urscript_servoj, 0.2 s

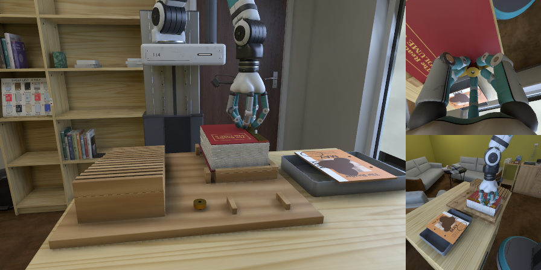R joints -29 39 116 1 25 -74, 459 225 131, -1 0 -100, -23 97 0, 32, tips 0 -24 147, 23 -7 146, 14 19 146, -13 20 146, -20 -16 146. Torso joints 866. Base. Camera 1215 17 303, -96 10 -26, 10 99 -1
servoj([-0.5116, 0.6818, 2.0244, 0.0097, 0.4409, -1.2952])
rq_move(203)
set_thumb([0.000, -0.024, 0.147])
set_index([0.023, -0.007, 0.146])
set_middle([0.014, 0.019, 0.146])
set_ring([-0.013, 0.020, 0.146])
set_little([-0.020, -0.016, 0.146])
set_torso([0.866])
set_base([0.000, 0.000, 0.0000])

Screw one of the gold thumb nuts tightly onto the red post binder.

servoj([-0.5128, 0.6837, 2.0196, 0.0125, 0.4400, -1.7593])
set_index([0.024, -0.007, 0.146])
set_middle([0.014, 0.020, 0.146])
set_little([-0.023, -0.008, 0.146])
